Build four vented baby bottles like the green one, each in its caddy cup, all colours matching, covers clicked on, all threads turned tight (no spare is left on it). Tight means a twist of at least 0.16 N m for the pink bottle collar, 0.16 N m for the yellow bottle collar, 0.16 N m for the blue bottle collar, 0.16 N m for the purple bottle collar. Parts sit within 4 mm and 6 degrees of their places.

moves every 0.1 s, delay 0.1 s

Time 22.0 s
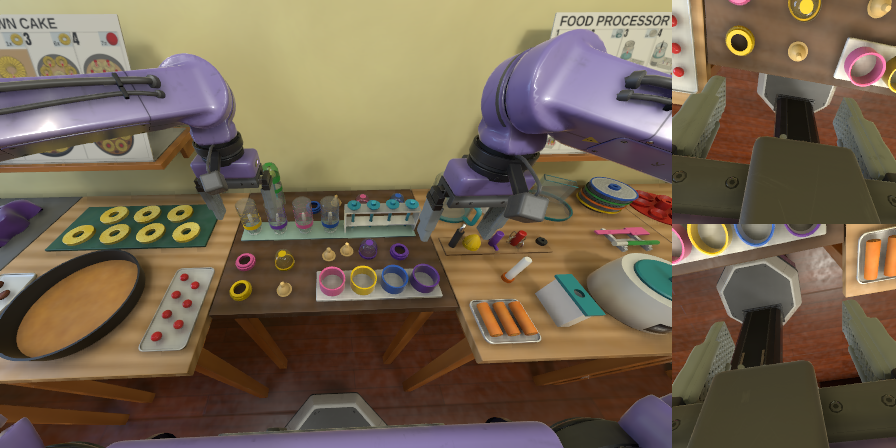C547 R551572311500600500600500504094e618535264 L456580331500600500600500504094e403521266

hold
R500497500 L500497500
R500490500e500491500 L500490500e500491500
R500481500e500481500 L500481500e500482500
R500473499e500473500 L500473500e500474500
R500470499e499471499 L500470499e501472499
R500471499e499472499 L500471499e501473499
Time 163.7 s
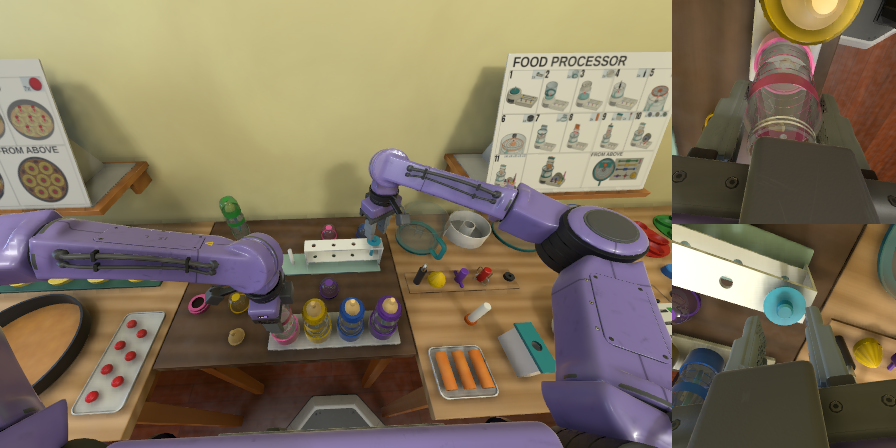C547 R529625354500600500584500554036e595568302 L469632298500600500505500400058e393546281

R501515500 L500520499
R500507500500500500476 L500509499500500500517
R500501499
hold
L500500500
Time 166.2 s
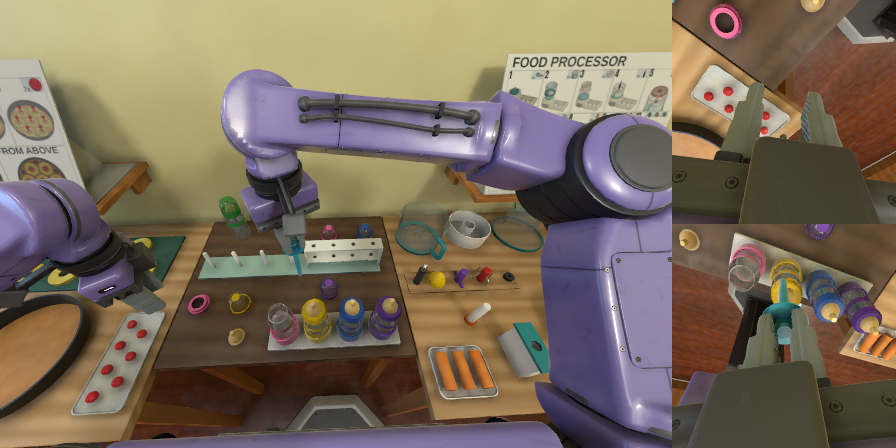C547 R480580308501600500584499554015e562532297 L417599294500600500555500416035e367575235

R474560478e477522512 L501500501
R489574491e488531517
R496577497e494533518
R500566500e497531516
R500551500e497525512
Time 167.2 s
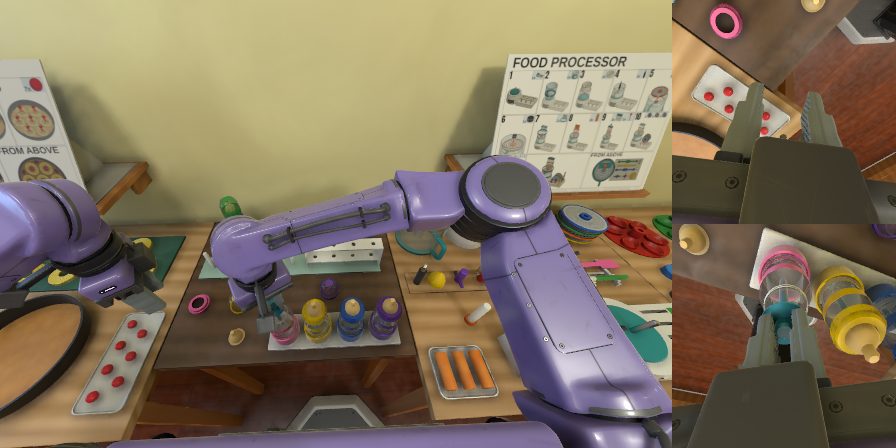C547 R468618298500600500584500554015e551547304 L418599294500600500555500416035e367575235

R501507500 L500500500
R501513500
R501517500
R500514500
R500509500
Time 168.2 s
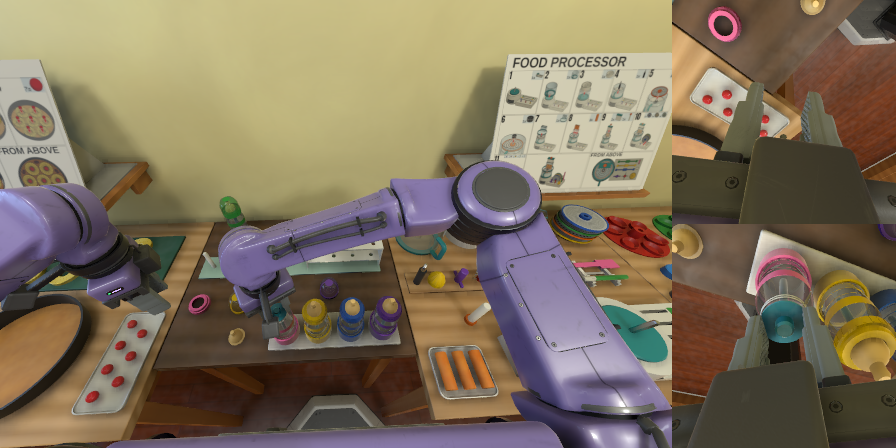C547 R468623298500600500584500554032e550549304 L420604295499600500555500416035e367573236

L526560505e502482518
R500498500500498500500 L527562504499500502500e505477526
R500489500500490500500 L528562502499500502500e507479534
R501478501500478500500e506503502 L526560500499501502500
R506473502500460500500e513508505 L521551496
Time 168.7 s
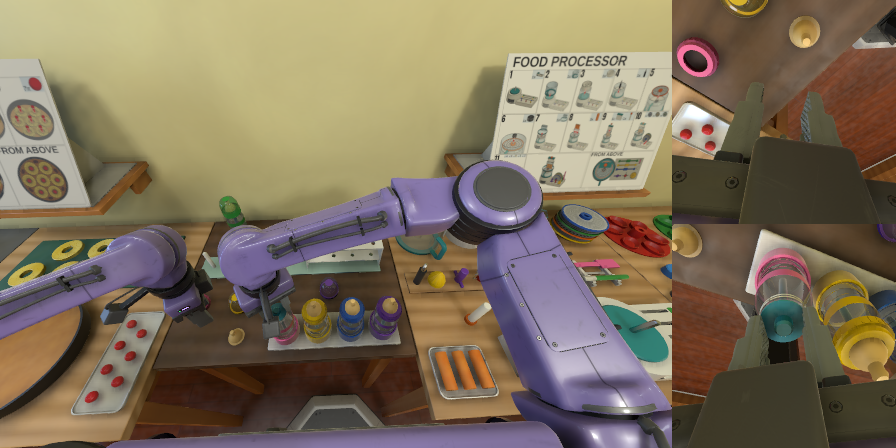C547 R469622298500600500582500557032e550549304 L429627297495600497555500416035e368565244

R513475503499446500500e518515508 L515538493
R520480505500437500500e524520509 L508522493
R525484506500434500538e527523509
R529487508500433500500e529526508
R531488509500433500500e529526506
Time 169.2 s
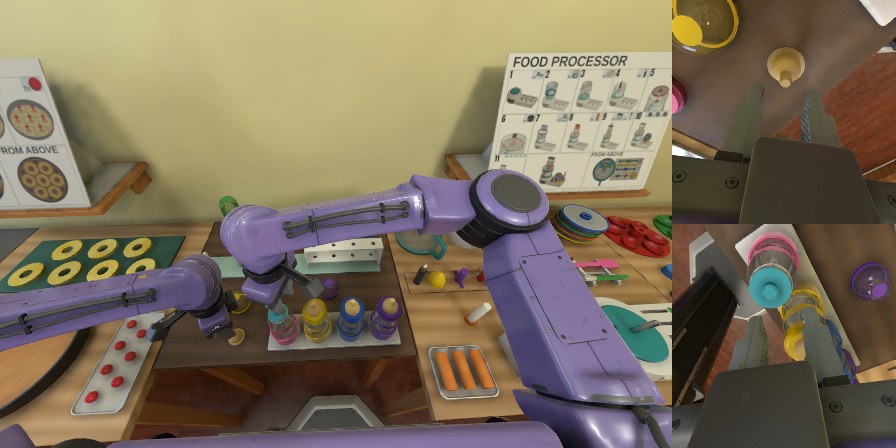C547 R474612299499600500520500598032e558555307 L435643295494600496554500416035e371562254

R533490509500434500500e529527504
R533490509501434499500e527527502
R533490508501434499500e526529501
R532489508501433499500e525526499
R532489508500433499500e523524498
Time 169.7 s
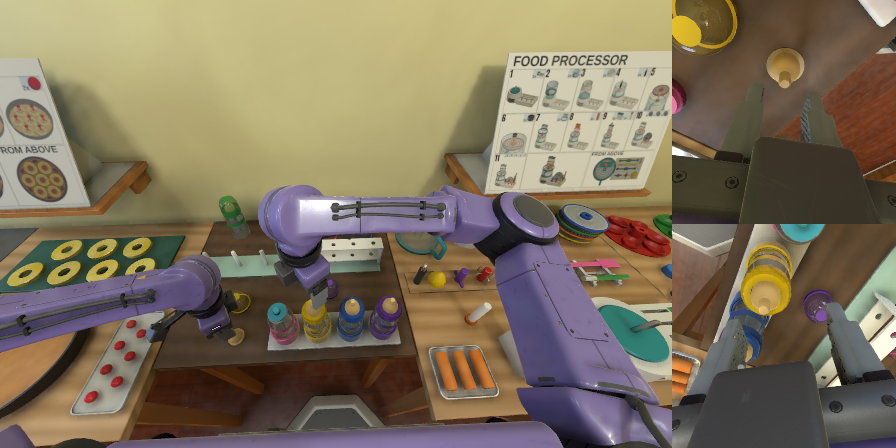C547 R488607303499600500429499570070e571567309 L435642295494600496554500416035e371563253

R533490509500433499500e523523496
R533489509500433499500e524516495 Le501496502
R533490509500433500500e527507493
R532490508500434499500e529497492
R531489508500436499500e528492492
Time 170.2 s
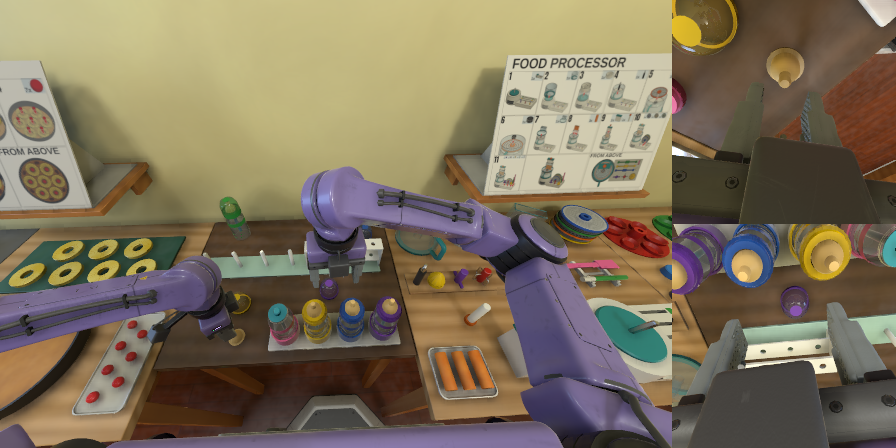C547 R502603307499600500403499477070e582576307 L435643295495600496554500416035e371563254

R526491507500446499500e525490491
R520494505500458500500e518496493
R511496503500475500500e510498496
R505498501e504499498
hold
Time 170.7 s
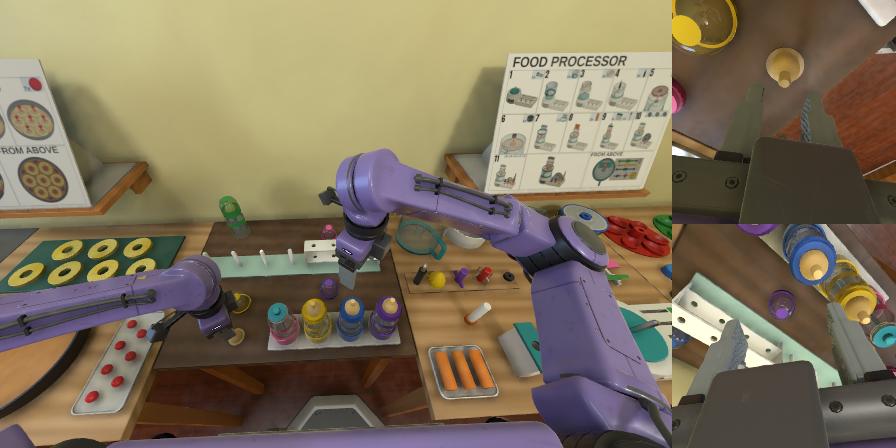C547 R513599310499600500445500417070e591574304 L435643295494600496554500416035e371563253

hold
hold
L501511500500500501500
L501521500
L500529500
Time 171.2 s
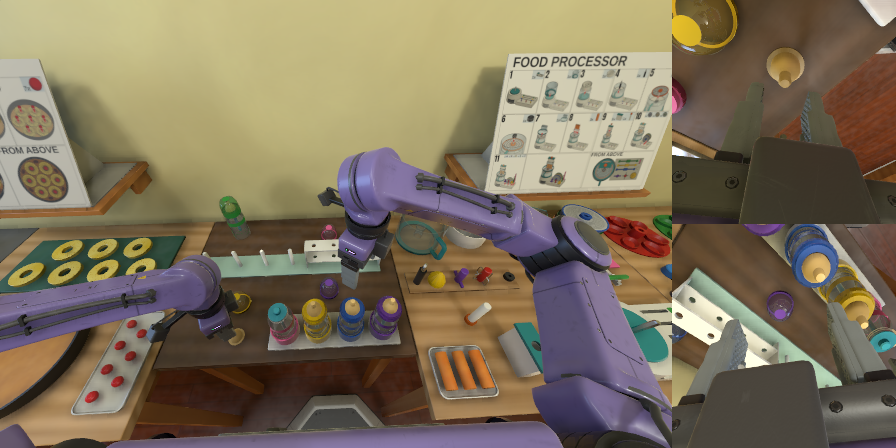C547 R513599310500600500447500415070e592573304 L435643295494600496554500416035e371562254

L500526500
L500518500
L500508500500499500473
hold
hold
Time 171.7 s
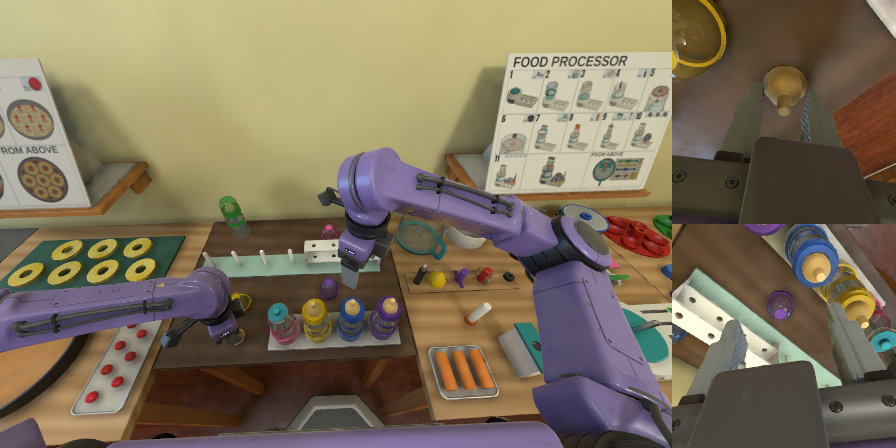C547 R513599310500600500447500415070e592573304 L435653295494600496554500416035e373563259

hold
L500497500
L500485503500500500497
L500468506e497496490
L501448506
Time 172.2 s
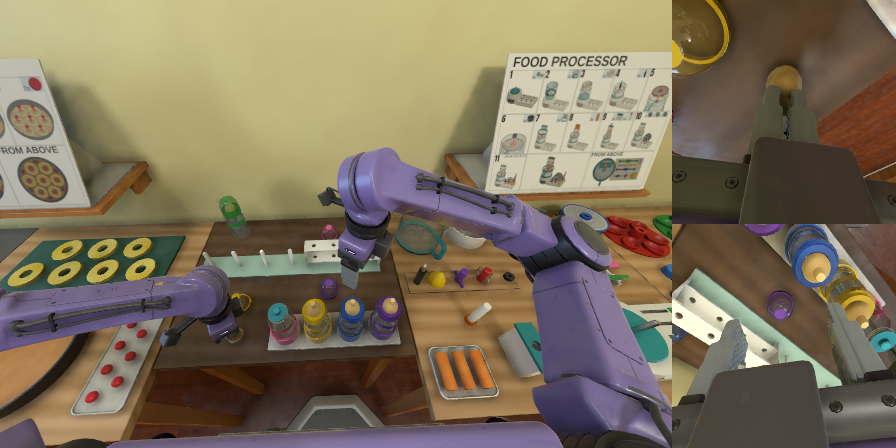C547 R513599310500600500447500415070e592573304 L435650295493600496555500416009e373563258

L503435504
L512429502
L524430501
L540440501e524452523
L554451501e536447534
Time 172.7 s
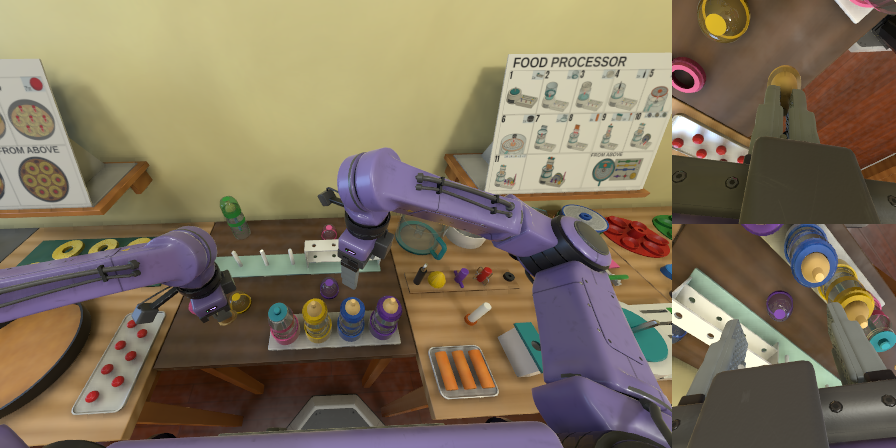C547 R513599310500600500447500415070e592573304 L440623297494600497555501416009e373555254

L565464502e547448541
L569474502e554454542
L558488502
L541498501
L521504500
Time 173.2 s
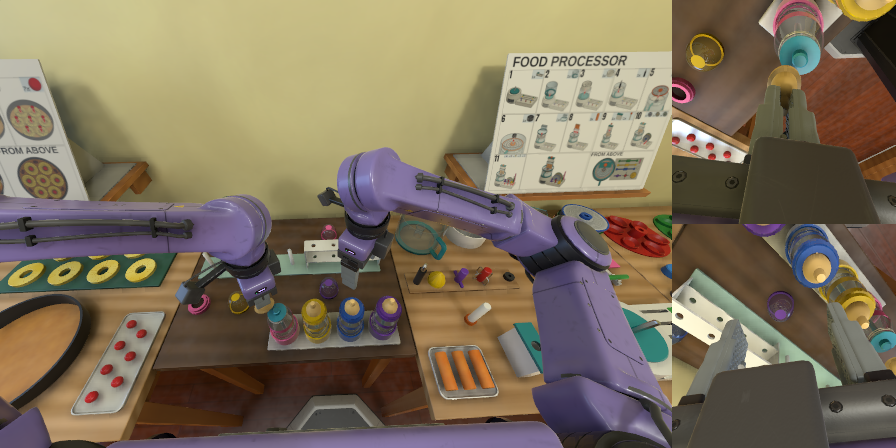C547 R513599310500600500447500415070e591573304 L465610298492600496555501416009e391534270

hold
hold
hold
L501500500
hold
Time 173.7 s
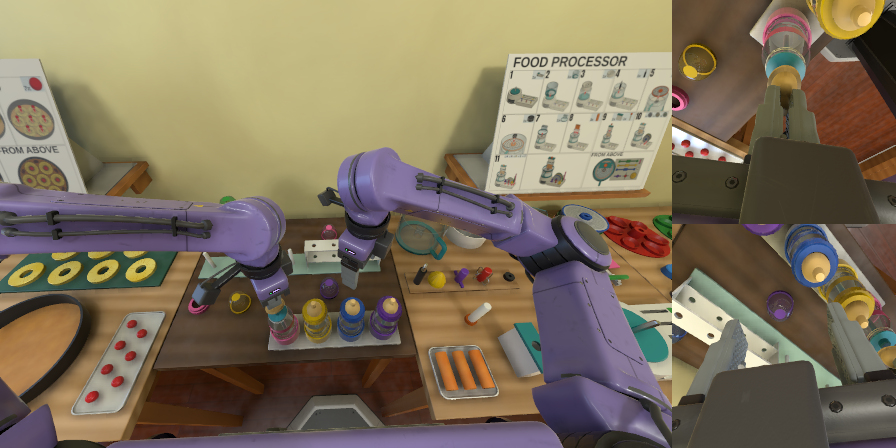C547 R513599310500600500447500415070e592573304 L469611298493600496555500416009e396532273

L501500500
L500504499
L499512499501500499500
L499518499
L499518500
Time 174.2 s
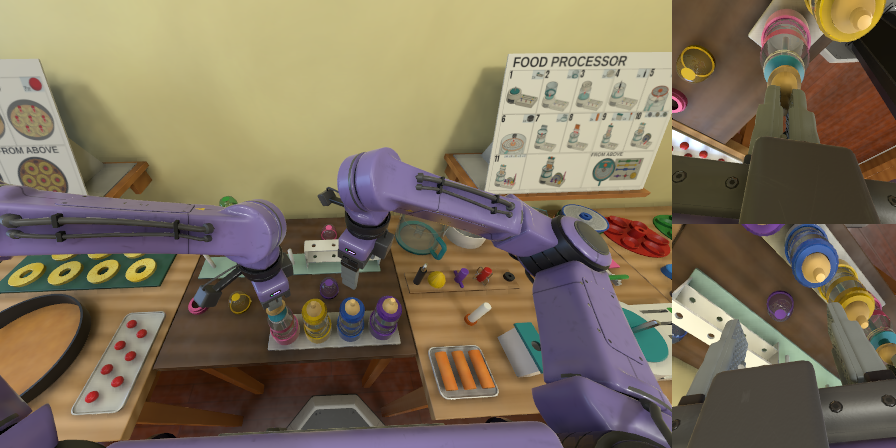C547 R513599310500600500447500415070e591573304 L469613298494600496555500416009e396532274

L499513500
L500507500
L500506499500501500521
hold
hold
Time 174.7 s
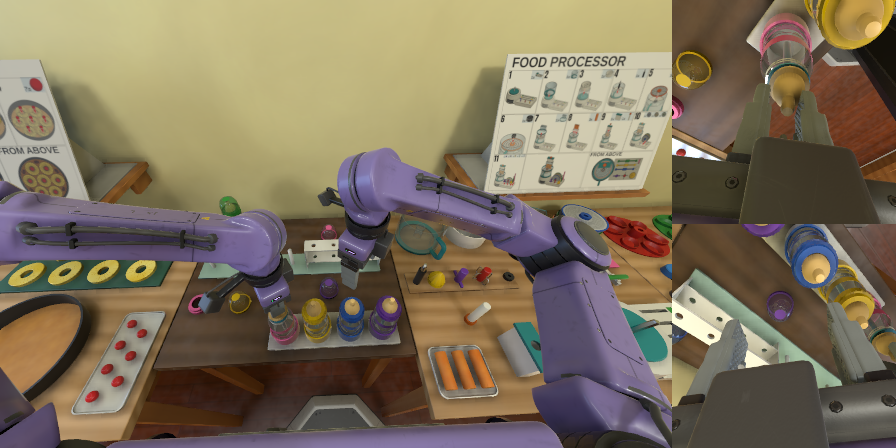C547 R513599310500600500447500415070e591573304 L468617298494600497555500416030e396534275

hold
L499492500
L496478501500499500500e493497490
L483472505500498499500
L463477511501495499500
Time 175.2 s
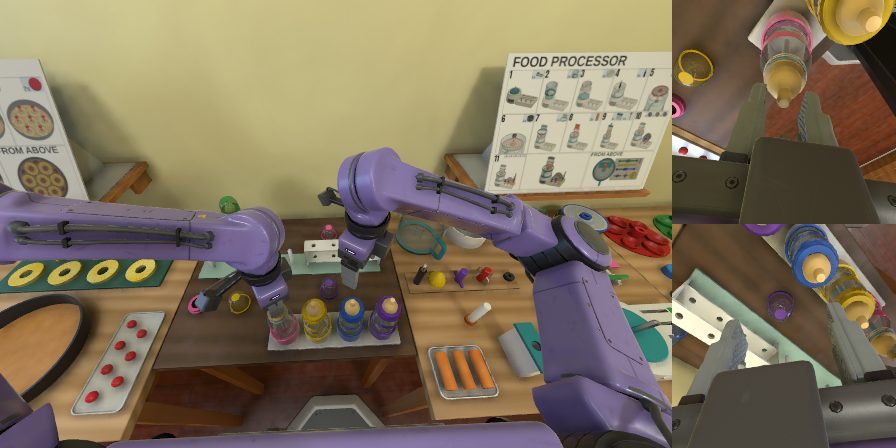C547 R513599310500600500447500415070e591573304 L468614298494600497555500416030e396534274

L445493515501494499500
L435509518501493499500e455536464
L433521518501493499540e458545466
L434527519501493499540e463549467
L435529519502492500540
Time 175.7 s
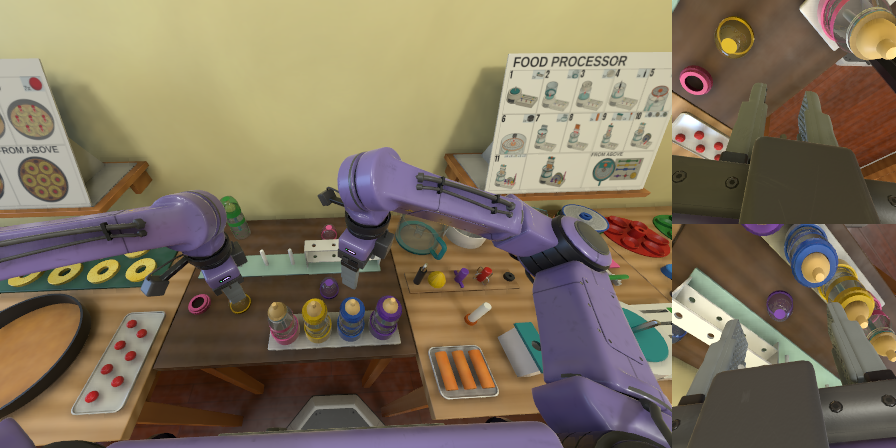C547 R513599310500600500447500415070e592573304 L441615306498600498563500422030e376549257

L435529519502492500540
L434530518502492500540
L434532518501493499540
L439538517501493499529
L446546516501494500500
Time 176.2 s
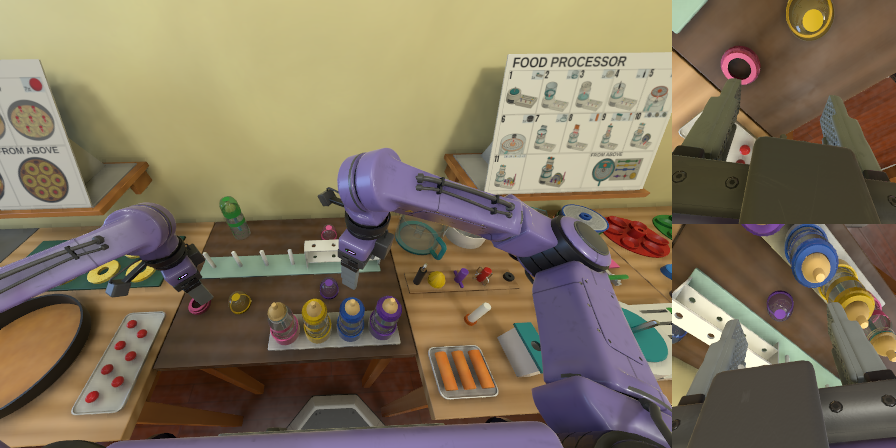C547 R513599310500600500447500415070e592574304 L416626313500600499570500429077e369564246

L459548512
L475544507501498501500
L488532503
L496518501
hold
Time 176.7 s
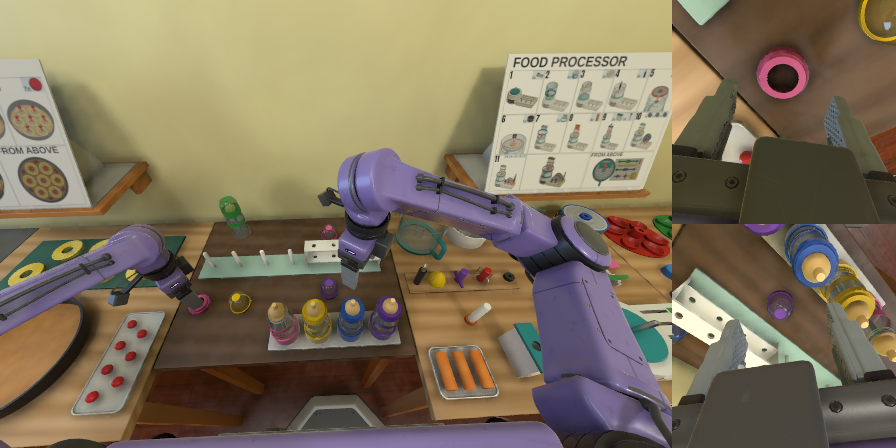C547 R513599310500600500447500415070e592573304 L403645317500600500574500432077e368570243

hold
hold
L500515499500499500500
L500529498
L500539498499499500500
L500535499
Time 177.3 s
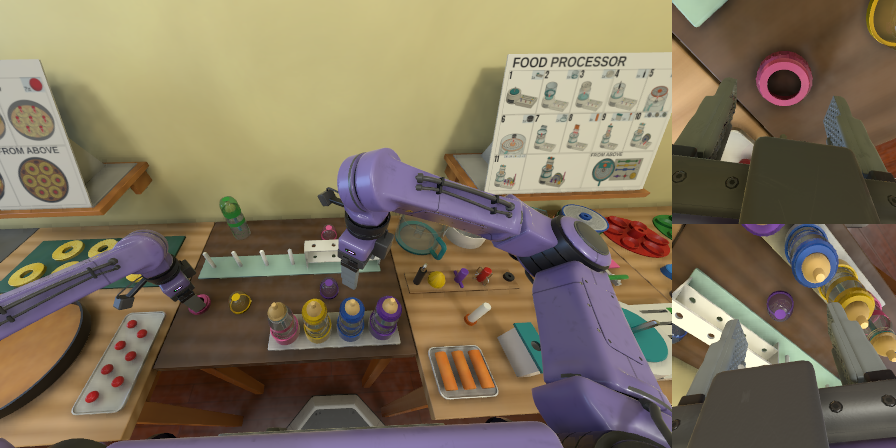C547 R513599310500600500447500415070e591573304 L402649316500600500574500433077e368570244

L500523500
L500511500501500500475
hold
hold
hold
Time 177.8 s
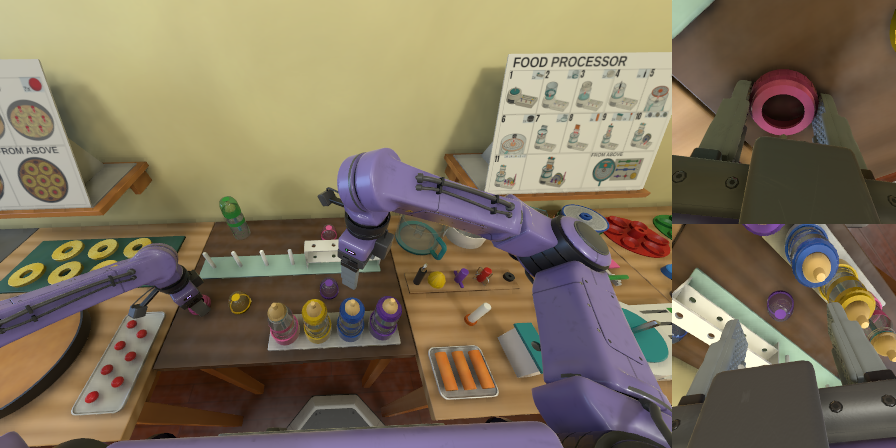C547 R513599310500600500447500415070e591573304 L402659316500600500574500433055e369569247

L500497500500499500500
L501485500500494500495
L505469499500487500500
L520454495500477500500
L536447490499468500500e499497496
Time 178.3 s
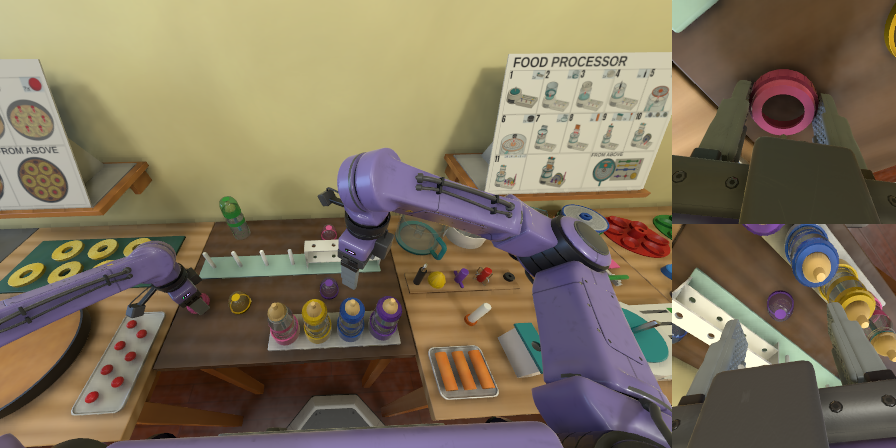C547 R513599310500600500447500415070e592573304 L403654316500600501578500438055e368570245

L551448485499464500500e502486505
L559452483499463500500e506477516
L563456483499463500500
L564458482499463499500
L565458482499463499500
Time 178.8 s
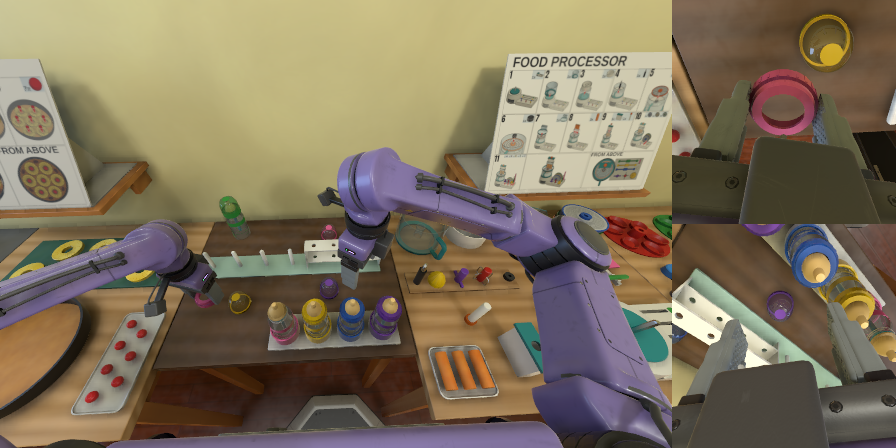C547 R513599310500600500447500415070e591573304 L423633311499600501599501484055e369563248

L565458481500463499500e528446528
L565458481500463499500e536443527
L566459481500463499500e541442522
L567461481499461499500e549440519
L564468482499460499500e553445514
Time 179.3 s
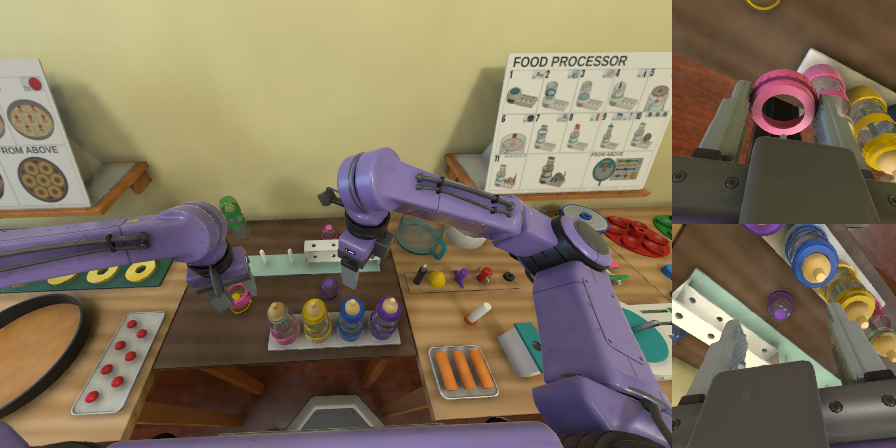C547 R513599310500600500447500415070e591573304 L450615303499600501593501538055e382539260

L548489486499466499500
L527511492500476499500
L510518497
L501512500500495498500
hold
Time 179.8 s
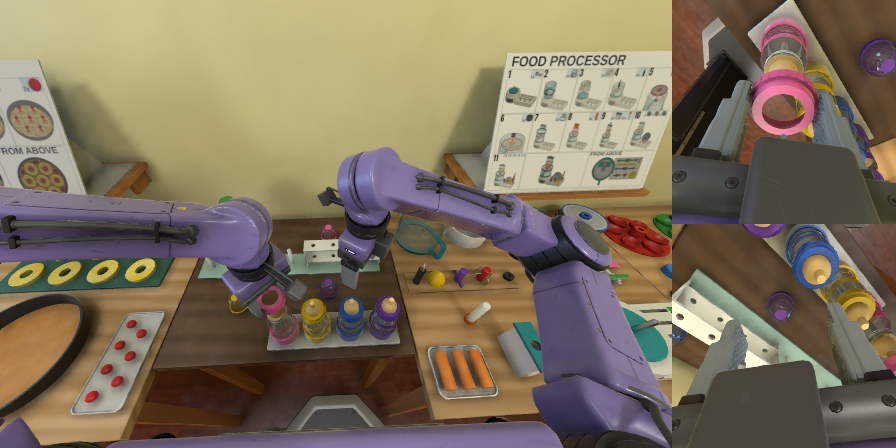C547 R513599310500600500447500415070e591573304 L468611298499600500567501574055e398524265

hold
L501500499
hold
hold
L500512500500500501500
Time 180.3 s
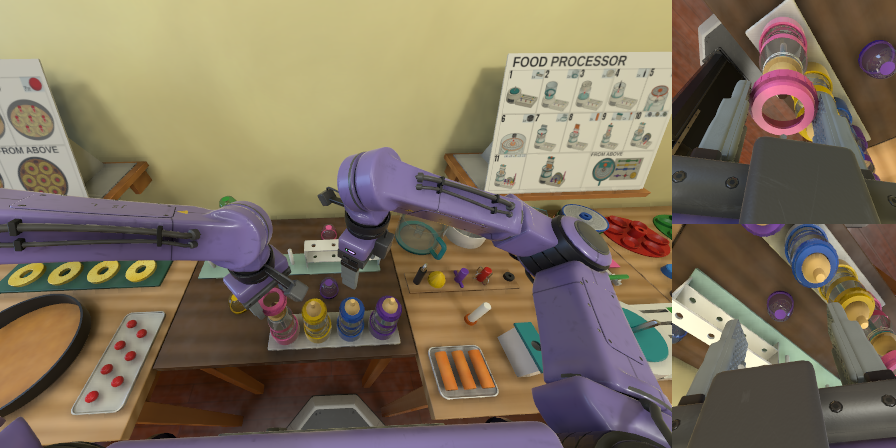C547 R513599310500600500447500415070e591573304 L468612298500600500567500574055e398524265

L500523499e505505513
L500531499
L500528499
L500522500
L500515499
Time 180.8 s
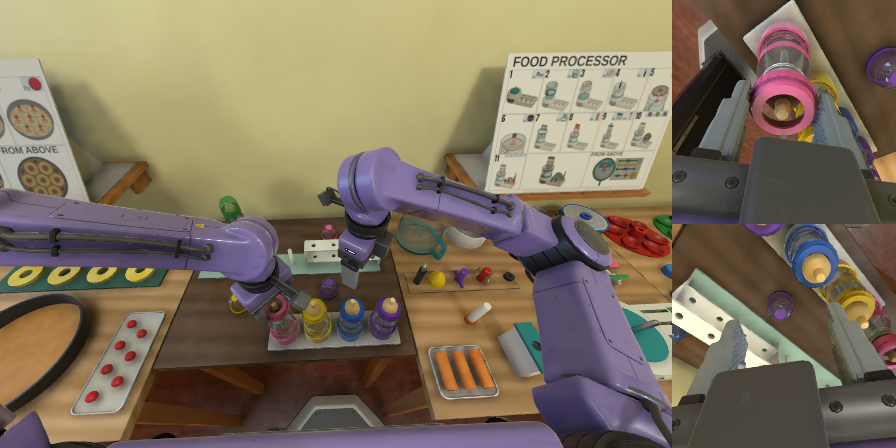C547 R513599310500600500447500415070e591573304 L468620298499600500567501574055e400526270

L500511500
L500509500
L500506500
hold
hold
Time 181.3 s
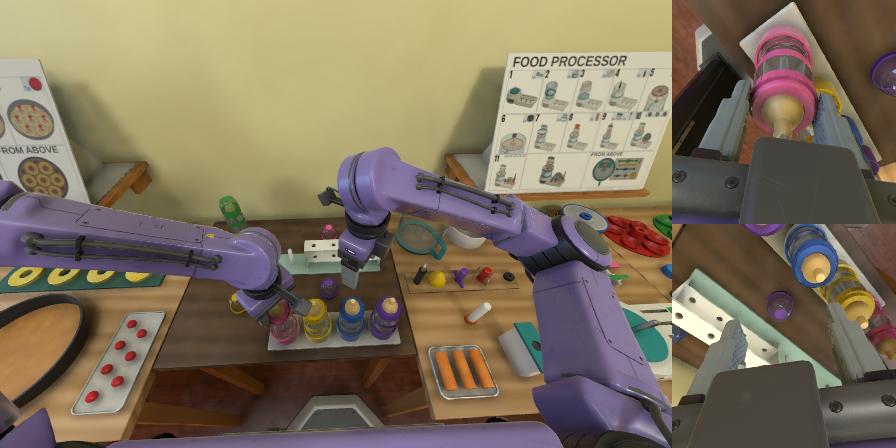C547 R513599310500600500447500415070e591573304 L468625298500600500567500574055e402526273

hold
L500502500499500500514
hold
hold
hold
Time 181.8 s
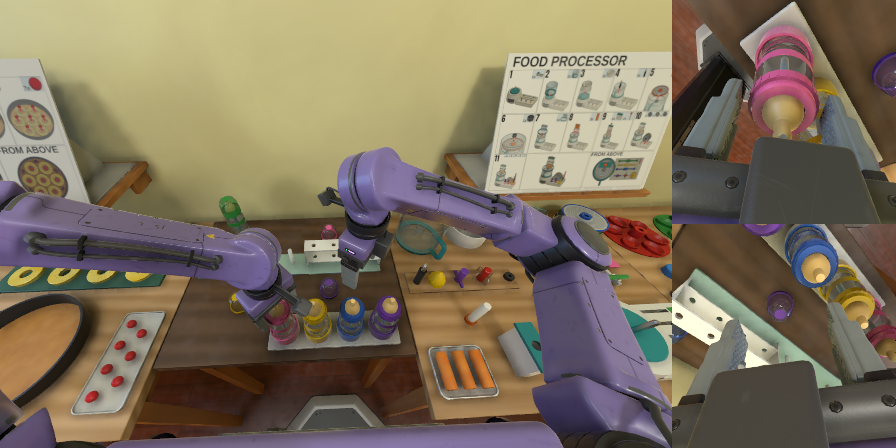C547 R513599310500600500447500415070e591573304 L468626298500600500567501574069e402527273

L500492500e495500497
L500478500500499499500e490498488
L499471500499496492500e474505479
L496475500497492481500e452524469
L492488500495488471500e435548464
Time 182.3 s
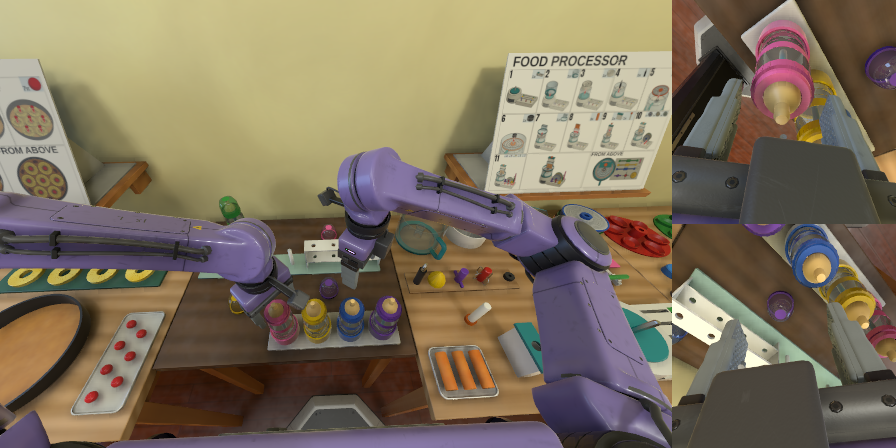C547 R513599310500600500447500415070e591573304 L468619298504600499565498576069e398527269

L487499501492486466500e431568458
R491501498500496500497 L484505502490485465500
R480505495500488500500e483501507 L483508502489486465500
R465508490500477500500e467503512 L485508502487486465517
R450512486500467500500 L485509502486487465500
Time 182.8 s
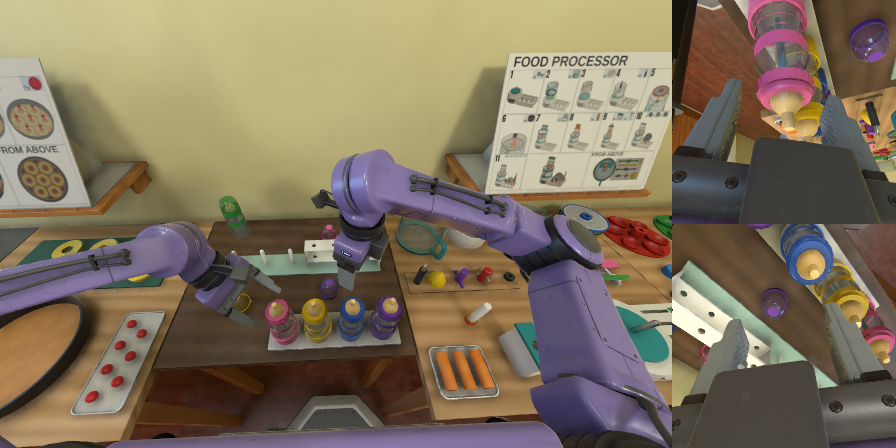C547 R509600309500600500454500411067e590574305 L463619299553585493542481589074e372554251

R439514483500461500500e440511514 L485512502485489466500
R433516482500458500500e433514510 L487515501484490466500
R433516481500458500500e434512505 L491520500483492466500e499516487
R435517481500458501500e434512499 L496525500481493466500e501490519
R444518484500464501500e444512495 L507528500483495470500
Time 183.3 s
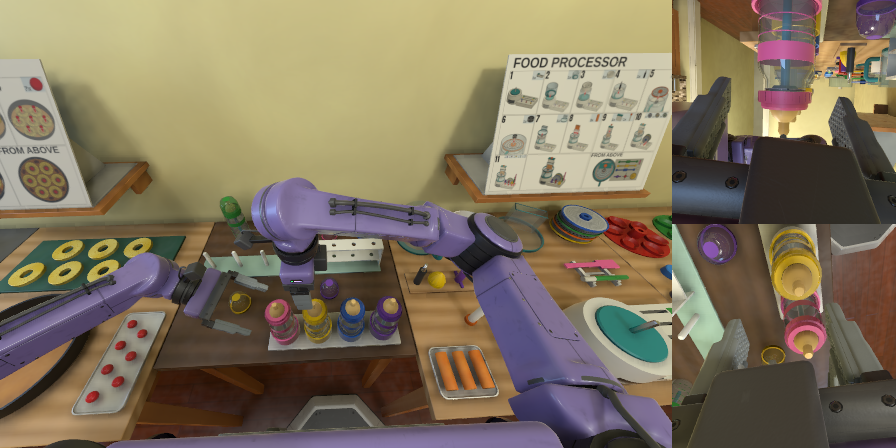C547 R483606302501600499510499401067e565578310 L458625299589544488518488598086e367577236

R458518489500473501500e460515494 L525527500486496476500e512479564
R475516494501484501500 L539523498491497484500e514493558
R490510497500492502500 L543515496e514505543
L534506495499499497500e510504526
R500500499 L520501496
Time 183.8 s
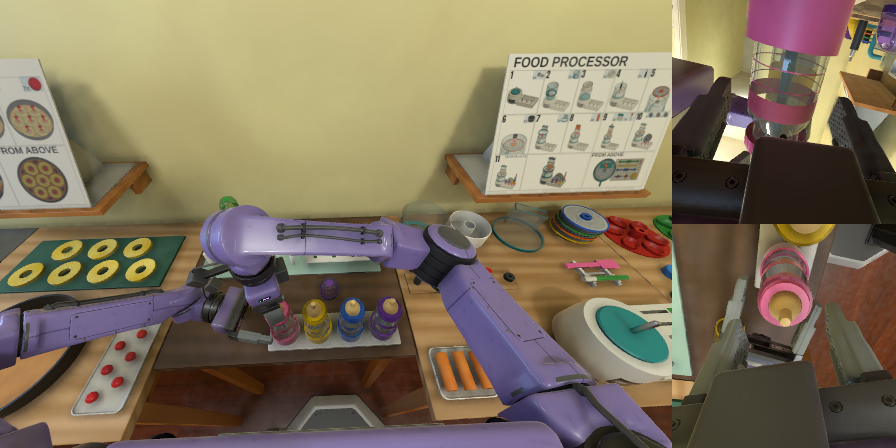C547 R469613298500600500541500409067e548583307 L469635298598515488512501599086e372571257

L508499498501500500467
R499500500 L501499500
L500499500500500500500
L500499500
hold
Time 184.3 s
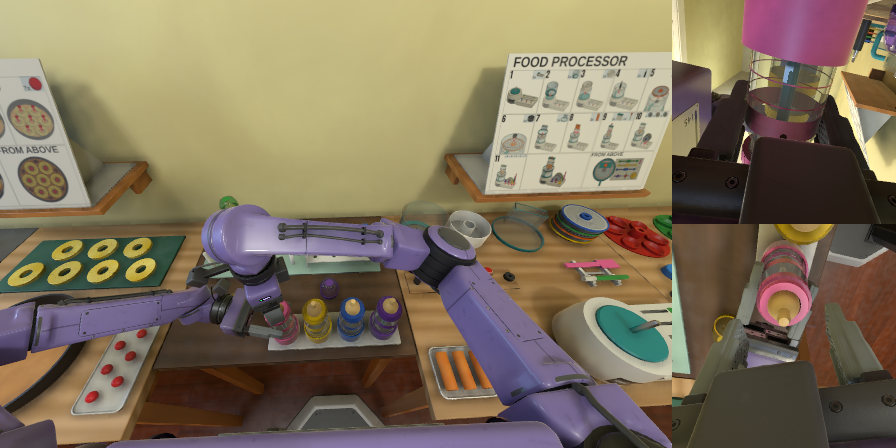C547 R468613298500600499541500409067e548584308 L472635297598515488512500599057e373571261

L500499500500500500495
hold
L500500500
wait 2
R500504500501490499500
R500509500501481499500
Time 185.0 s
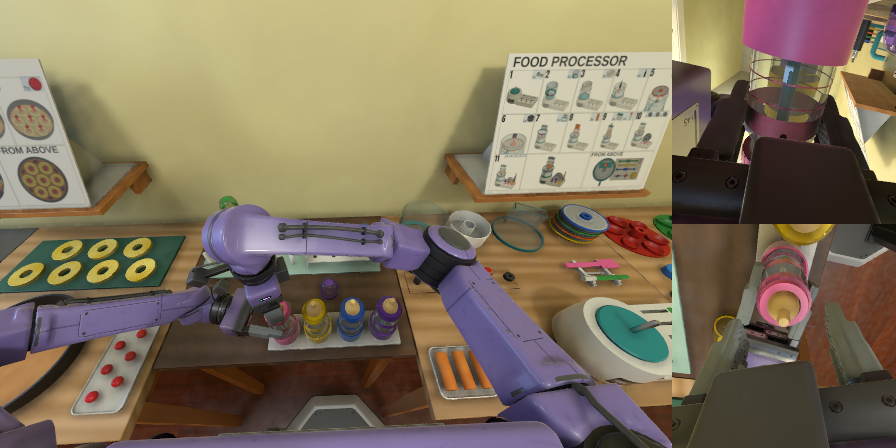C547 R468613298499600499541500409067e548584308 L472635297598515488512500599057e373571261

R500519500501477499500
R500526500500480500500
R500530500500487500500
R500527500
R501518500
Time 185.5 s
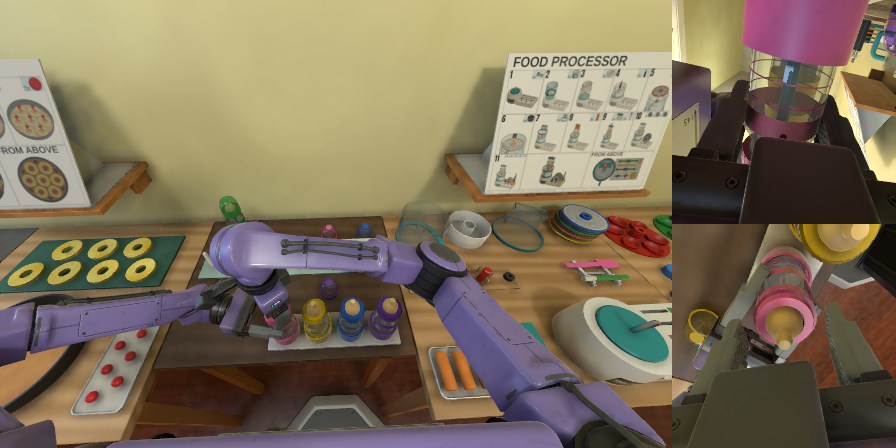C547 R468622298500600500565500424067e547593306 L472635297598515488512500599057e373571261

R501508499500500500480
R500502499
hold
hold
R500500500500503500500
R500501500500514500490e501500500
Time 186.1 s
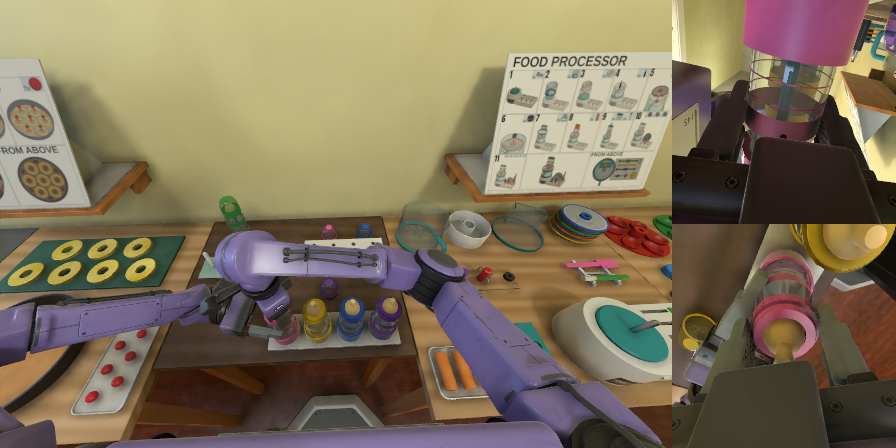C547 R468625298500600500565500424055e548596305 L472635297598515488512500599057e373571261

R500502500500529500500
R500502500500547501500
R500502500501560501500e507477508
R500502500501568501500e505476507
R500502500500570500500
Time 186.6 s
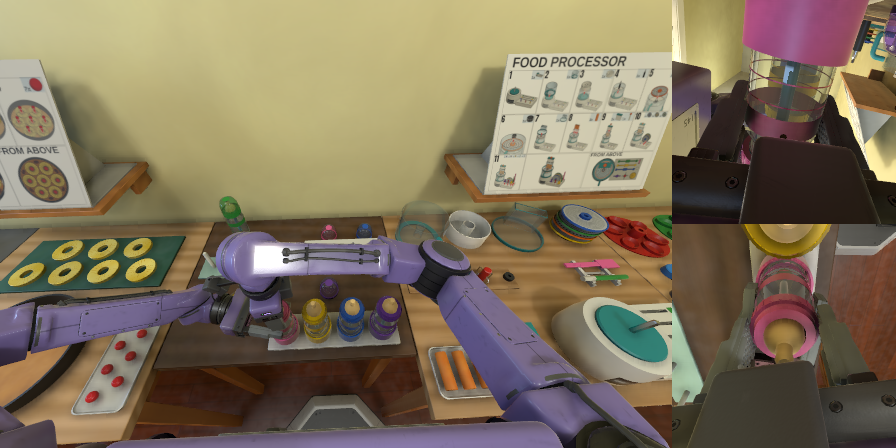C547 R468625298500600500513500401055e549592306 L472636297598515488512500599057e373571261

R500502501500571500500e506472506
R500502501500571500500e506472505
R500502500501571500500
R500502500501571500500e502471502
R500502501501571500500
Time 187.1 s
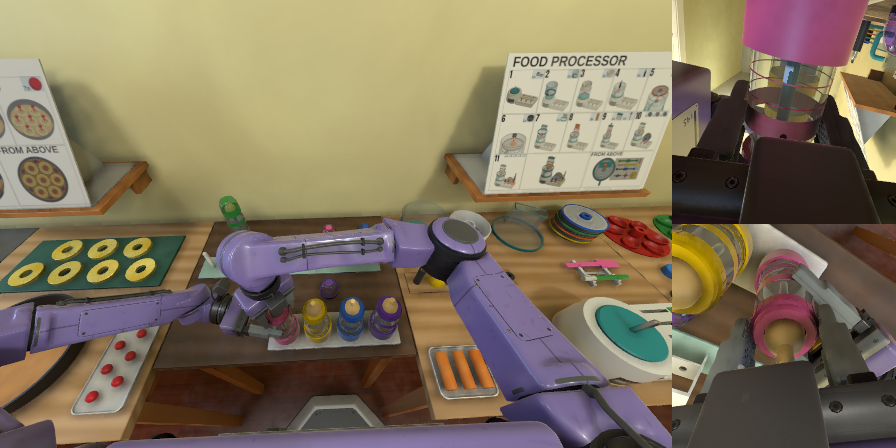C547 R468625298500600500421500439055e551580309 L472635298598515488512500599057e373571261

R500502501501571501500e502473500
R501502501501571501500
R501502501501571501500e501473498
R500502501500571500500
R500502501500571500500e497471495
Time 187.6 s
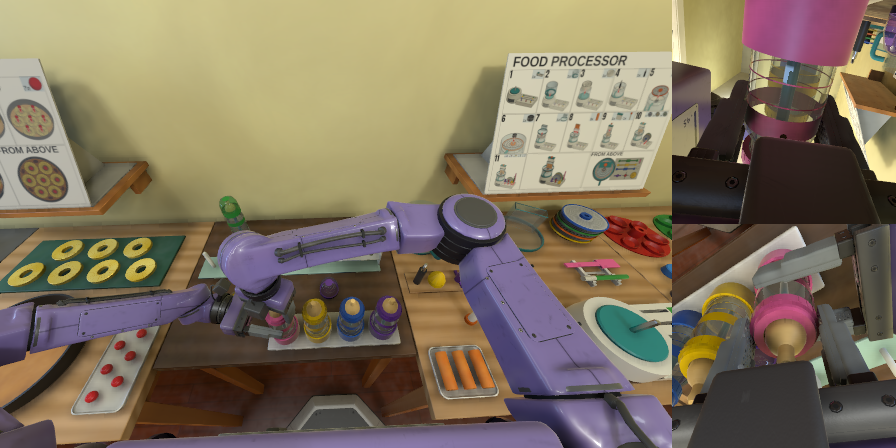C547 R468625298500600500408500539055e551566309 L472635298598515488512500599057e373571261

R500502501500571500500e497471494
R501502500501571500500
R501502500501570500500e496470491
R501502500501570500500
R501502500501571500500e494471488
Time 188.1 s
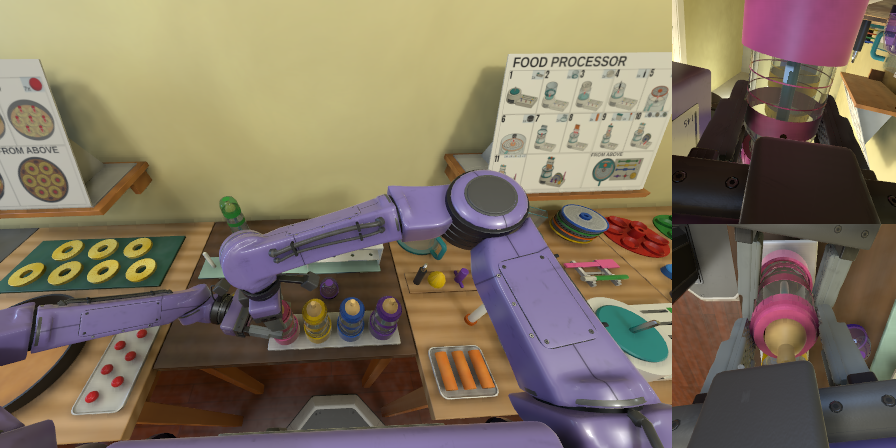C547 R468626298500600500488500599055e550553306 L472636297598515488512500599057e373571261

R501502500501571500500
R501502500501571500500e491471485
R501502500501568500500
R501502500501559500500e490476485
R501502500501545500500
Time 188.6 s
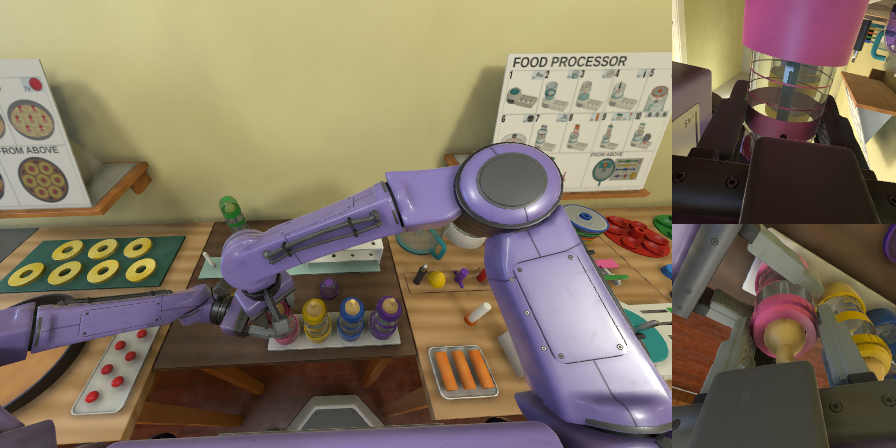C547 R468626298500600500580500560055e547541300 L472636297598515488512500599057e373571261

R501502500500527500500
hold
R501502500500504499500
hold
hold
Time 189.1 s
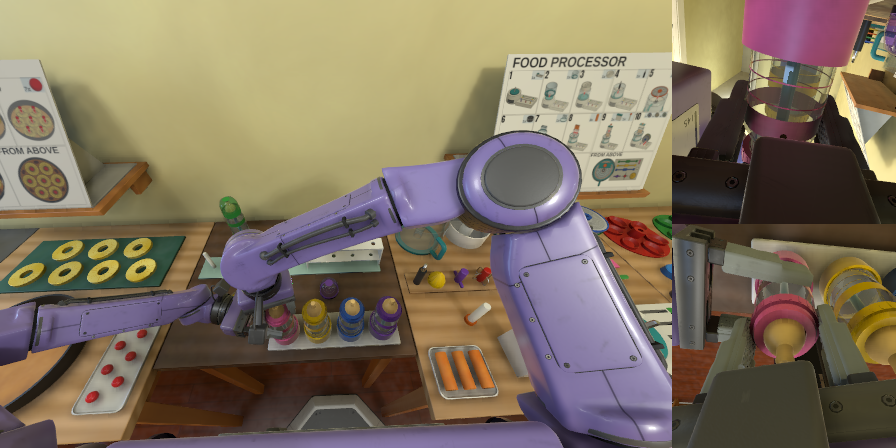C547 R468626298500600500595500531055e544536296 L472636297598515488512500599057e373571261

R501502499500500500511
hold
hold
R500500500
R500500500501497499500
R500500500501486499500
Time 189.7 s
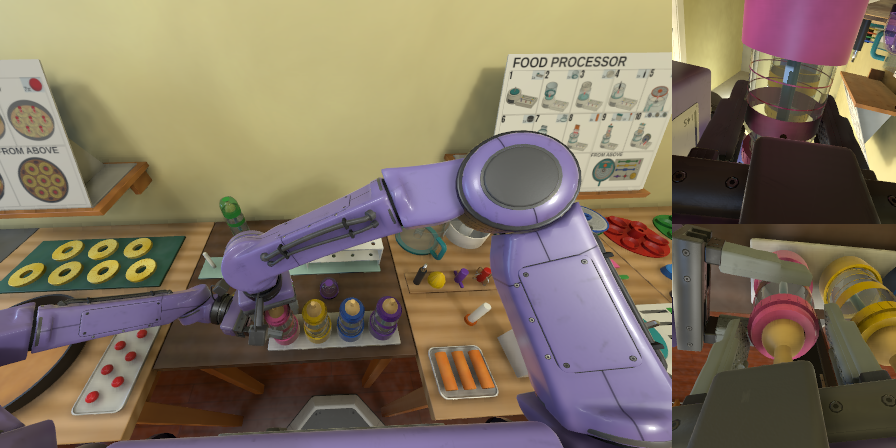C547 R468627298500600500595500531066e544536296 L472636297598515488512500599057e373571261

R500499500500472500500e505513509
R500499500500455500500
R500500501499443500500e511527517
R500500501500436500500
R500500500500433500500e509531516
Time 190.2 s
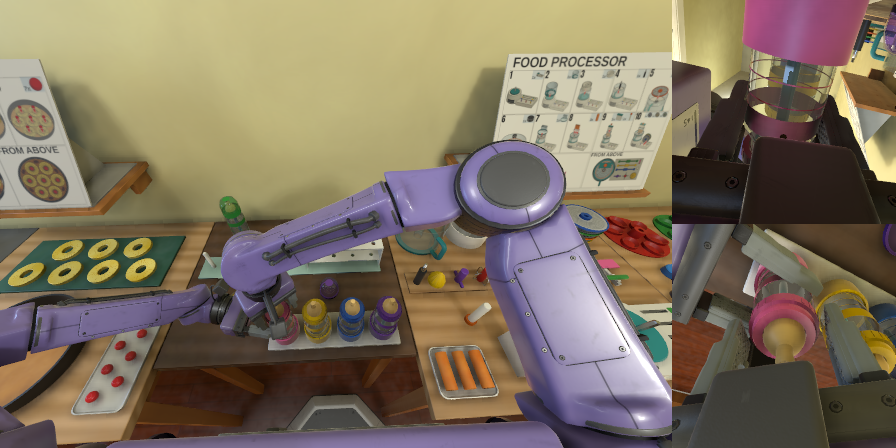C547 R468626298500600500571500570066e547541300 L472635297598515488512500599057e373571261

R500499499500433500500e508531514
R500500499500433499500
R500500500500433499500e506531511
R500500501500433500500
R500500500500433500500e504530508
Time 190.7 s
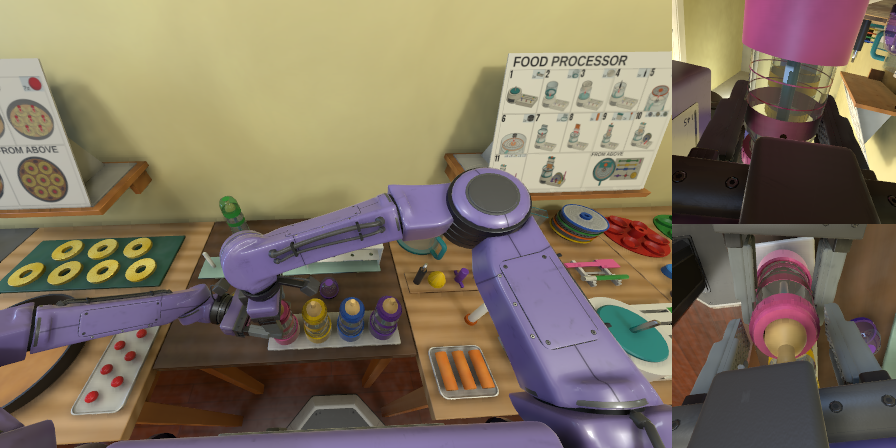C547 R468626298500600500479500598066e550553306 L472635297598515488512500599057e373571261

R501500500500433500500e503529506
R501500499501432500500e502531505
R500500500500432500500
R500500500500433500500e501530503
R500499500500433499500 Le500500500
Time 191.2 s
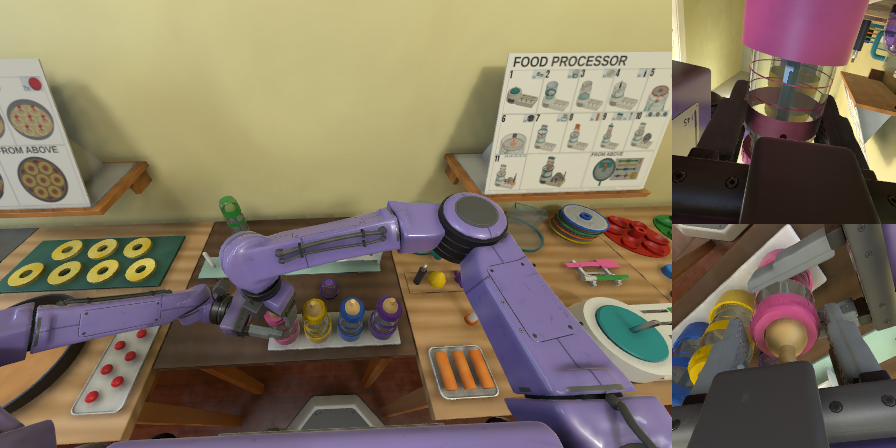C547 R468626298500600500406500534066e552567309 L472635297598515488512500599057e373571261

R500499499500433499500
R500500500501433500500e498528499
R500500500500433500500
R500500500500435500500e497529497
R501500500500445499500
